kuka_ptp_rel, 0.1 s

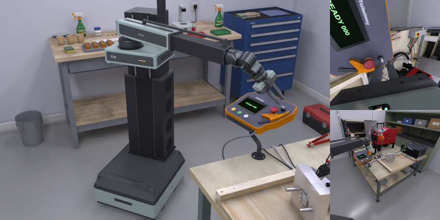R joints -68 326 32 -62 10, 306 942 308, -25 62 -75, -68 44 58, 19. Torso joints 780. Camera 1938 1100 1054, -81 -37 -45, -41 91 -2

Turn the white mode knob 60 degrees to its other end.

PTP_REL {A1 -0.17, A2 3.3, A3 -0.75, A4 -0.44, A5 0.30}
